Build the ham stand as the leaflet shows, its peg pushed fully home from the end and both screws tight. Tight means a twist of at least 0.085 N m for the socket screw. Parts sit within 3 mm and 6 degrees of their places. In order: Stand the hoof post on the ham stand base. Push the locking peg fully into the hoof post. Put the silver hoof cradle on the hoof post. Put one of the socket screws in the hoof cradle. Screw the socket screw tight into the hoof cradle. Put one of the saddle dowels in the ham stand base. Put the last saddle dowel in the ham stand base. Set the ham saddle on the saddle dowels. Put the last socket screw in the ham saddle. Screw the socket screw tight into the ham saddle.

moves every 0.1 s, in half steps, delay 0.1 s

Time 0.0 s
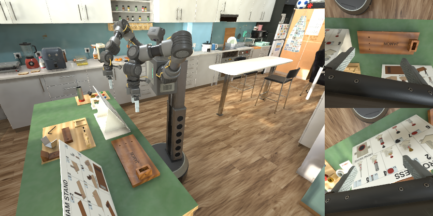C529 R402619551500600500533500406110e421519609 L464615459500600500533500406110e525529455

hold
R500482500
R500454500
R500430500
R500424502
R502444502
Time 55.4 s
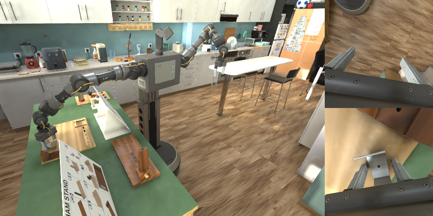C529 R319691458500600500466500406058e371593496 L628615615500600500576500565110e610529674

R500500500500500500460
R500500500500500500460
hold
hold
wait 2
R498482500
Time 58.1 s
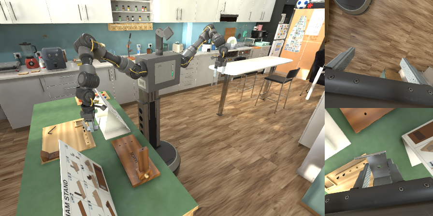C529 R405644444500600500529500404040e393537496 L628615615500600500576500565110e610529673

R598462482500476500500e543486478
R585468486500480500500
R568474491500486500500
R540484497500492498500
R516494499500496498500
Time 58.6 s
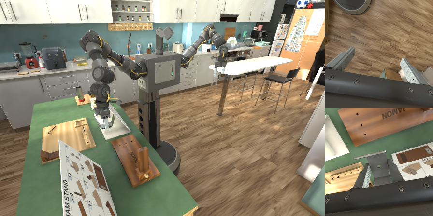C529 R426636440499600500545500410040e404532491 L628615615500600500576500565110e610529673

hold
hold
hold
B502500500
B510500500
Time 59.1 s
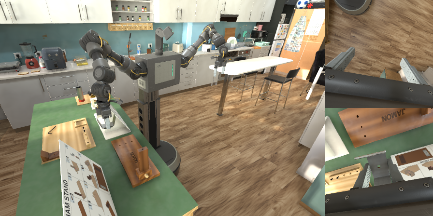C529 R427636440500600500545500411040e405532490 L628615615500600500576500565110e610529673

B523500499
B537500498
B547500497
R506502491502500502500 B556500497
B560500497
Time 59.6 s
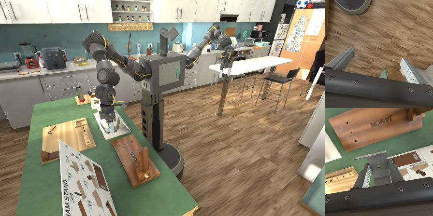C529 R437636427500600500545500411040e414532480 L640615601500600500577500564110e620529662

B561500497
B558500497
B554500497
B545500498
B533500498
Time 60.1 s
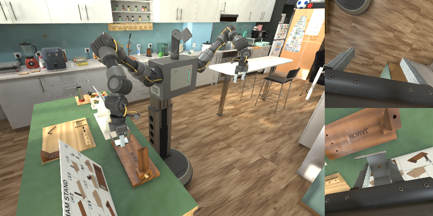C529 R455636403500600500544500410040e434532456 L660615575500600500577500563110e641529636

R497496507 B520500499
hold
hold
hold
hold
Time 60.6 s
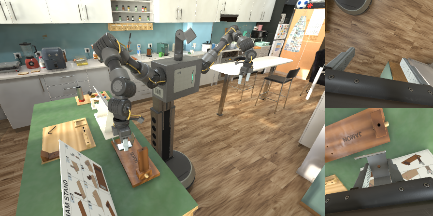C529 R459636398500600500544500410040e439532449 L664615570500600500578500563110e647529628

hold
hold
hold
hold
hold
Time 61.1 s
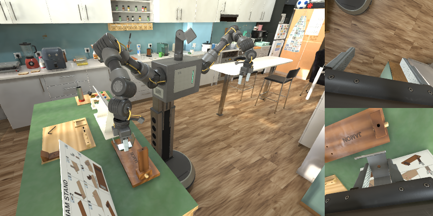C529 R460636398500600500544500410040e439532449 L664615569500600500578500563110e647529628

hold
hold
R528496497500494500500
R553492498500490500500
R563488498500488500500
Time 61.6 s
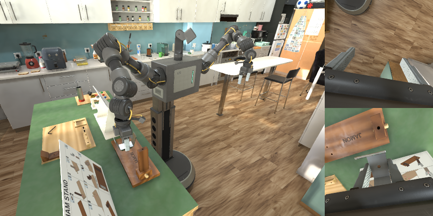C529 R463636398500600500546500411040e440532448 L664615569500600500578500563110e647529628

R557490500500488500500
R536492499
hold
hold
hold
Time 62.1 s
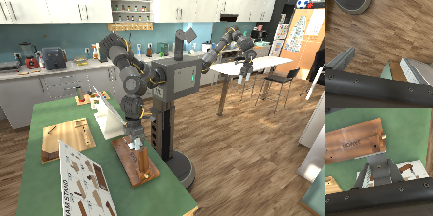C529 R472634397500600500552500414040e447530446 L664615569500600500578500563110e647529628

hold
R516512511
R532526520
R539532525
R535526522
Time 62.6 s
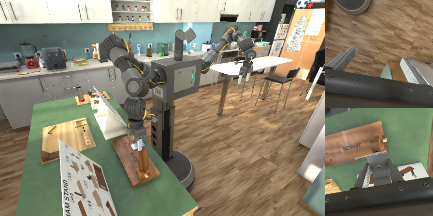C529 R476638400500600500551500414040e447531445 L664615570500600500578500563110e647529628

R521516514
hold
R500498502
hold
hold
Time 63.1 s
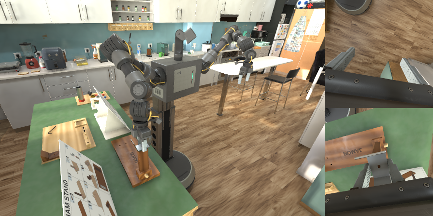C529 R479641402500600500551500414040e449532443 L664615570500600500578500563110e647529628

R500500500
hold
R500504502
R500508502
R500510502
R500510500
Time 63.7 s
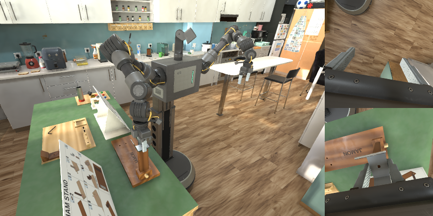C529 R479642403500600500551500414040e449532442 L664615570500600500578500563110e647529628

R500510500
R500510500
R500510500
R500508500
R500498500
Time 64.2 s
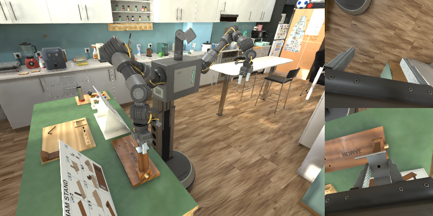C529 R479645402500600500551500414040e449534441 L664615569500600500578500563110e647529628

hold
hold
hold
hold
hold
R500498502500500500512
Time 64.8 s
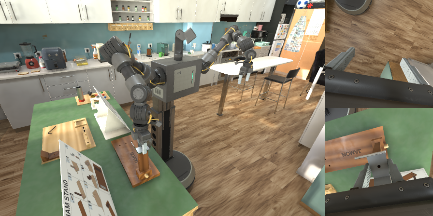C529 R479645402500600500551500414040e449534441 L664615570500600500578500563110e647529628

R500500502
hold
hold
hold
R500482500
R500452500
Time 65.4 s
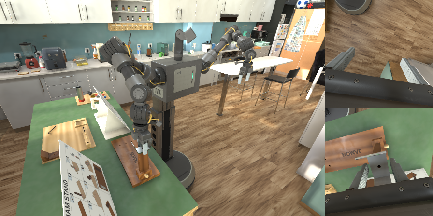C529 R480645403500600500551500414052e449534441 L664615570500600500578500563110e647529628

R500422500e486468535
R500406500498498500470e477470539
R486412499500502500500e470478538
R461430497500506500500
R426462495502510500500
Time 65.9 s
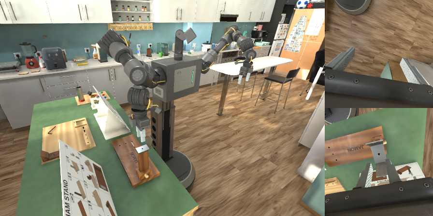C529 R478625402500600499551500414025e445528449 L664615570500600500578500563110e647529628

R394496497500514502500
R375522507500518502500
R371532520500520500500
R374536534500520500500
R380538543500520502500
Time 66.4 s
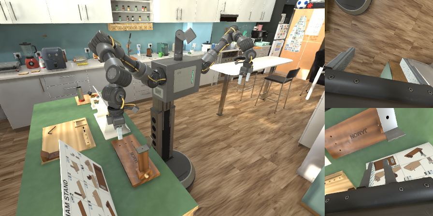C529 R450627404501600500538499408022e430530458 L664615569500600500578500563110e647529628

R384540552500520502500
R387540558500520502500
R388542564500520502500
R390542565500520502500
R393544571500520502500
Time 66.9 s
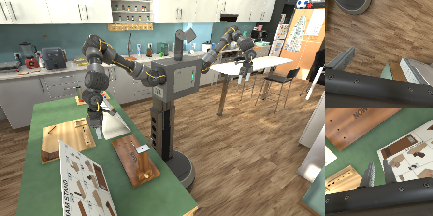C529 R422637418500600500522500402022e414536472 L664615570500600500578500563110e647529628

R398544574500520500500
R402544577500520500500
R403544581500520502500
R406544585500520502500
R408544586500520502500
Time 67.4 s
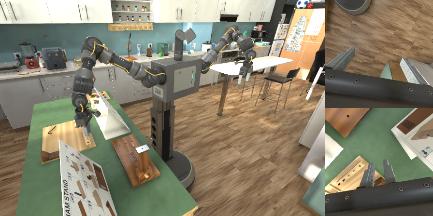C529 R396648437500600500505500400022e405540486 L664615570500600500578500563110e647529628

R411546588500520500500
R413548591500520500500e471530554
R418546595500520500500e477528549
R421548598500520502500e488514525
R427548599500520502500e498504500
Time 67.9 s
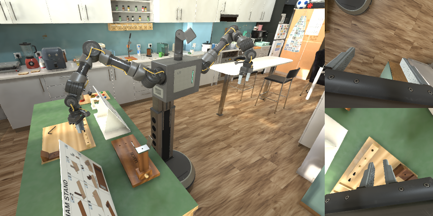C529 R375660460501600500487500401022e399546499 L664615570500600500578500563110e647529628

R431544600500522502500e492514510
R441542598500520502500
R450540593500520500500
R460538593500518500500
R469538595500520500500
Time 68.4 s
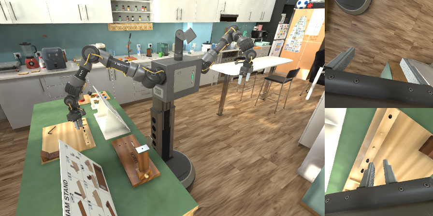C529 R359672484500600500470500405022e396551505 L664615570500600500578500563110e647529628

R480534587500518502500
R491526571500514502500
R498514543500508500500
R500506520
R499502504502502500500
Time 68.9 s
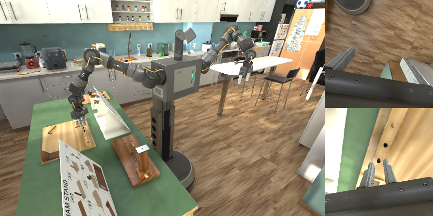C529 R356678502500600499459500409022e393557516 L664615570500600500578500563110e647529628

hold
hold
R500510498
R500522498
R500528498
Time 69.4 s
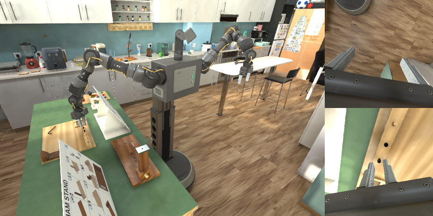C529 R356680502500600500458500409022e393558516 L664615570500600500578500563110e647529628

R498526498
hold
R500504500
hold
R500500502500500500478
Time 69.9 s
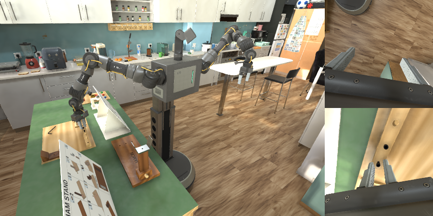C529 R355684501500600500458500409022e392562515 L664615569500600500578500563110e647529628

R500500500
hold
hold
hold
hold
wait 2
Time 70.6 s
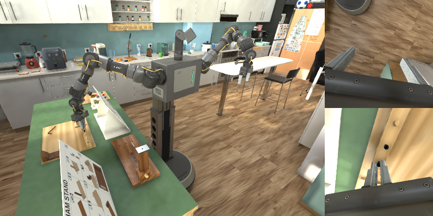C529 R356684501500600500458500409009e392562515 L664615570500600500578500563110e647529628

R500476500e506484511
R499454494e512466508
R491444463498496502500e513460481
R490448427498490500500e509468451
R501454394500484500500e512470433
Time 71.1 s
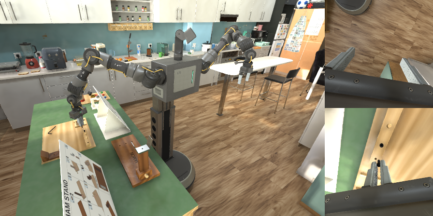C529 R354675497499600500460499408009e394557515 L664615570500600500578500563110e647529628

R520458380500482500500e515470428
R547458383500482500500e523460437
R570452395500482500500e529452448
R587452411500482498500
R598452417500482498500
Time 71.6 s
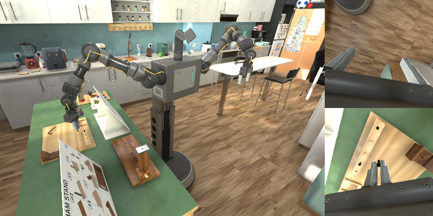C529 R364664469499600500474500403009e398548499 L664615569500600500578500563110e647529628

R604454424500482498500
R608456427500484500500
R611458430500484498500e532458476
R614458436498484498500
R617458440498484498500
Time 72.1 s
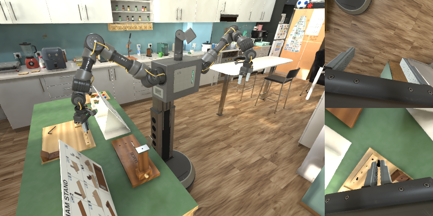C529 R391653451500600500489500401009e407535490 L664615569500600500578500563110e647529628

R617462442500484500500
R617464442500484500500
R619464441500484498500
R620464443500486498500
R620466445500486498500
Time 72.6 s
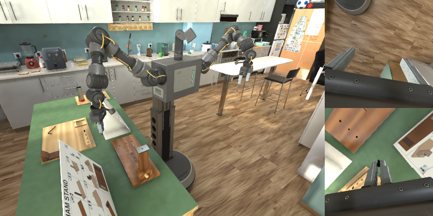C529 R421643436499600499503500400009e417527481 L664615569500600500578500563110e647529628

R622468447500484498500e537494448
R622470447500484498500e527506448
R622472443500484498500e536508440
R619474441500484500500
R615480442500482500500e554506431
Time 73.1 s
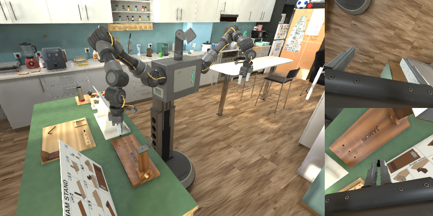C529 R451635422499600499516500401009e426526468 L664615570500600500578500563110e647529628

R611486441500482498500e548516432
R599492441500484498500e553516435
R582500440500484498500e564508441
R561506446500484498500e558508453
R544510453500486498500
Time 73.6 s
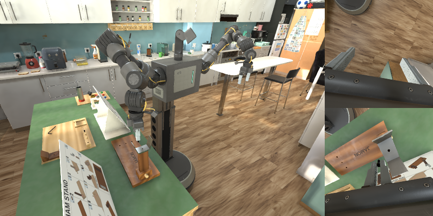C529 R475633407499600500530500405009e441528451 L664615570500600500578500563110e647529628

R523506473
R508502490
hold
hold
hold
